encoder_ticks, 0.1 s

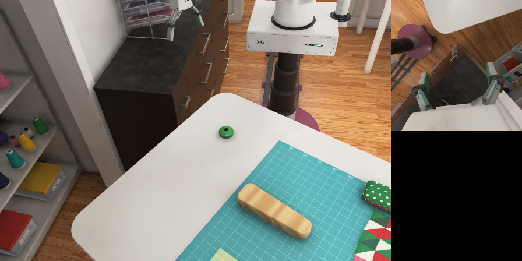R joints 44 12 123 3 88 79, 429 -374 264, 5 1 -100, 84 -55 4, 126. Torso joints 387. Camera 1495 -12 900, -66 -23 -71, -24 97 -8
2553,2186,3451,2079,3052,2943,126,387

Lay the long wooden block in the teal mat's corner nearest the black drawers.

2553,2186,3451,2079,3052,2943,126,387
